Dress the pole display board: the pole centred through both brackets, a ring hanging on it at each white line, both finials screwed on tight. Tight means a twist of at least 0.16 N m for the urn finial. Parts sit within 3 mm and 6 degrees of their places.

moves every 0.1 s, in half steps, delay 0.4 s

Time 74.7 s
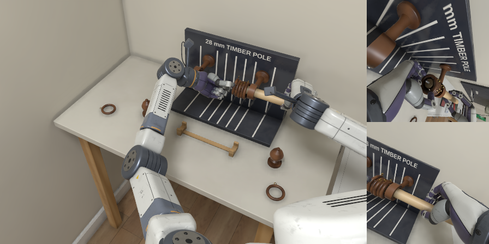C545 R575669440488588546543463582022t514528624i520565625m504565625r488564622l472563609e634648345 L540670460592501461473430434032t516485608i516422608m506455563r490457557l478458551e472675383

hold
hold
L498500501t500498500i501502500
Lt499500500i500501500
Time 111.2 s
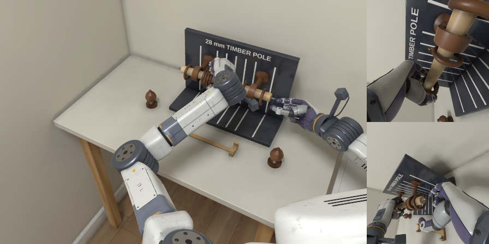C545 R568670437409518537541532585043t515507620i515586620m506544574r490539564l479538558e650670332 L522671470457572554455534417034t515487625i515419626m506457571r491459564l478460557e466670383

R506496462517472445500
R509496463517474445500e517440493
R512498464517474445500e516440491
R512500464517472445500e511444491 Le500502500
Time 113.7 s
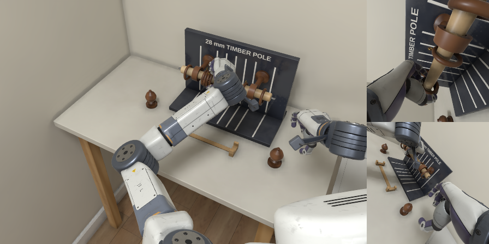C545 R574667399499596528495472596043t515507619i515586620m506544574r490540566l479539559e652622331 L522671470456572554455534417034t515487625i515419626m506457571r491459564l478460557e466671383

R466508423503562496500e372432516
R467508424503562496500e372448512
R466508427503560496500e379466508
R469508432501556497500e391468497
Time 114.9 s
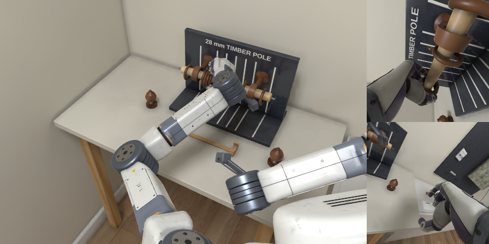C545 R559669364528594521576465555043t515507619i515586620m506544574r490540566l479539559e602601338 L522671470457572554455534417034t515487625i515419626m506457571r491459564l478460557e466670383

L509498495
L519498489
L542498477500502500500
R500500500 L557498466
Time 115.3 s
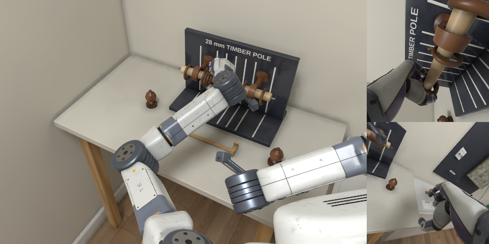C545 R559670364528594520577466554043t515507619i515586620m506544574r490540566l479539559e602601338 L522671470456572554455534417034t515487625i515419626m506457571r491459564l478460557e466671383

L566500463500502500500
L561500466500502500500e536502512
L544504476e525498509
L524502486
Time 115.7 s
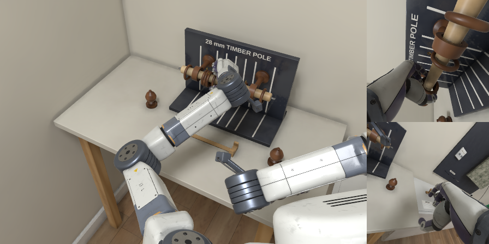C545 R559670364528594520577466554043t515507619i515586620m506544574r490540566l479539559e602601338 L526670468457572554455534418034t515487625i515419626m506457571r491459564l478460557e468671383

L510504494
hold
hold
hold
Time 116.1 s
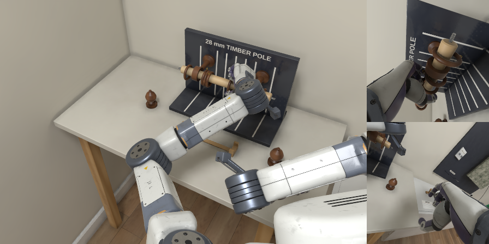C545 R559670364528594520577466554043t515507619i515586620m506544574r490540566l479539559e602601338 L538670461458572555454534418034t515487625i515419626m506457571r491459564l478460557e475672385

hold
Lt500499500i500501500
Lt500501500i500499500
Lt500504500i500496500
Lt500505500i500495500
hold
Lm500500502r500500501l500500501
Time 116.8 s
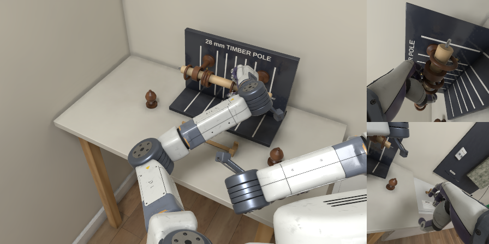C545 R559670364528594520577466554043t515507619i515586620m506544574r490540566l479539559e602601338 L539671461458572554454534418035t515487625i515419626m506457571r491459564l478460557e476672386

hold
L500498500m500500502r500500502
L498492497r500501501l501500501
L497484495m500500501
L491470491l500501501
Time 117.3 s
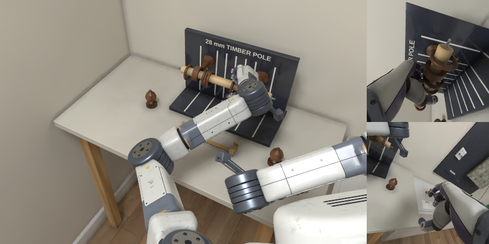C545 R559670364528594520577466554043t515507619i515586620m506544574r490540566l479539559e602601338 L539671461457572554454534418042t515492625i515414626m506457573r491459565l478460558e476672386

L479460496
L449468515
L421488539
L408508553
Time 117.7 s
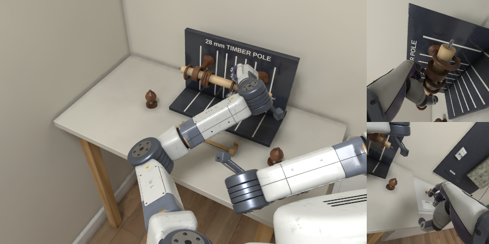C545 R559670364528594520577466554043t515507619i515586620m506544574r490540566l479539559e602601338 L538668460458572554454534418042t515493625i515414626m506457574r491460566l479461559e475671386

L421520551
L456528536
L488530520
L505526509
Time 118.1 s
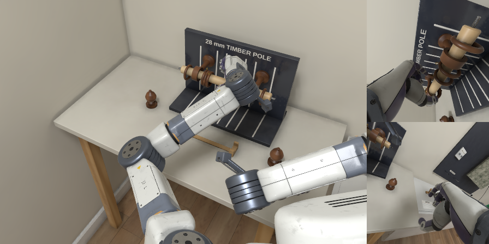C545 R559670363527594520577466554043t515507619i515586620m506544574r490540566l479539559e602601338 L528664464457572554454534418042t515493625i515414626m506457574r491460566l478461560e470669385

L505518504
L502510503
hold
hold
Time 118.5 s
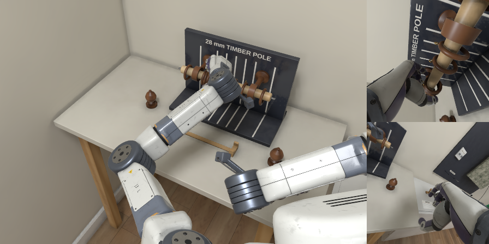C545 R559670364527594520577466554043t515507619i515586620m506544574r490540566l479539559e602601338 L520670471458572554454534418042t515493625i515414626m506457574r491460566l478461560e464671382

hold
Lt500497500i500503500
L498498501500498500500
Li500503500
Lt500497500i500503500
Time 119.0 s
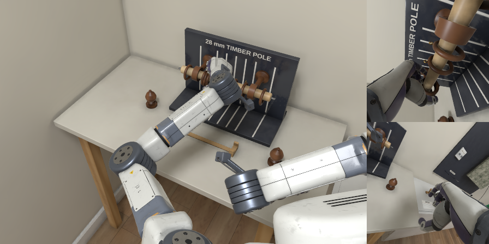C545 R559670364528594520577466554043t515507619i515586620m506544574r490540566l479539559e602601338 L520671471458572554454534418042t515492625i515414626m506457574r491460566l478461560e464671382

Li500503500
Lt500497500i500504500
Lt500497500
Lt501499500i501502500m500500499l501500499
Lm500500498r499499499
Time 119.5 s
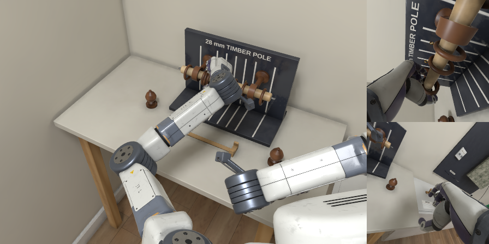C545 R559670364528594520577466554043t515507619i515586620m506544574r490540566l479539559e602601338 L520671472457572554454534418036t515489625i515418626m506457574r491460566l478461560e465671382

Lr499499498l500499498
Lm500500498
L505498497t500498500r500500499
L514496492
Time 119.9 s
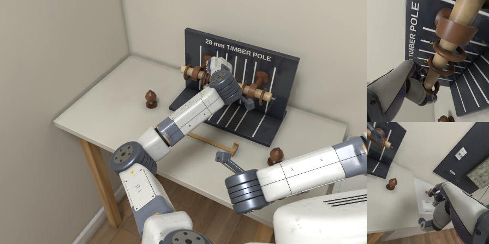C545 R559670364528594520577466554043t515507619i515586620m506544574r490540566l479539559e602601338 L520671472457572554454534418035t515489625i515419626m506457574r491460566l479461559e465671382

L533496482e513496507
L554498470500502500500
L558500468
L540502478
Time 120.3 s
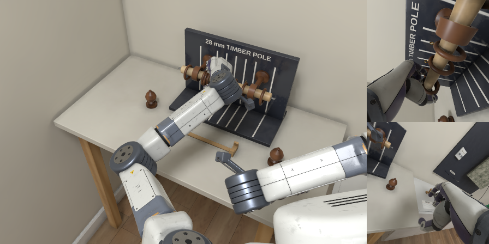C545 R559670364528594520577466554043t515507619i515586620m506544574r490540566l479539559e602601338 L520671471457572554454534418036t515489625i516419626m506457572r490459564l478460558e465671382

L519504489
hold
hold
hold
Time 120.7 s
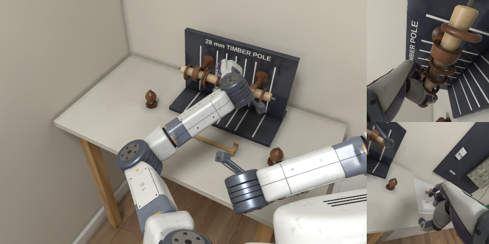C545 R559670364528594520577466554043t515507619i515586620m506544574r490540566l479539559e602601338 L530670466458572555454534418036t515489625i516419626m506457571r490459564l478460558e470672384

hold
L500500500t500499500i500501500
Lt500499500i500499500
Lt500502500i500498500
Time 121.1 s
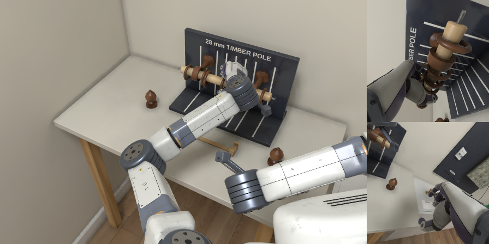C545 R559670364528594520577466554043t515507619i515586620m506544574r490540566l479539559e602601338 L531671465458572554454534418035t515489625i516419626m506457571r490459564l478460558e471672384

Lt500504500i500496500
Li500497500
Lt500502500i500497500m500500501r500500501l500500501
Lm500500502r500500502
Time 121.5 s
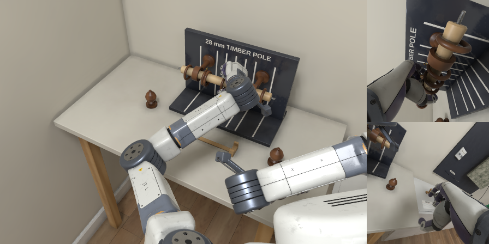C545 R559670364528594520577466554043t515507619i515586620m506544574r490540566l479539559e602601338 L531671465458572554454534418036t515489625i516418626m506457571r490459564l478460558e471672384

hold
L499496498m500500502l501500501
L498488497
L490474494l501501501
L477462496
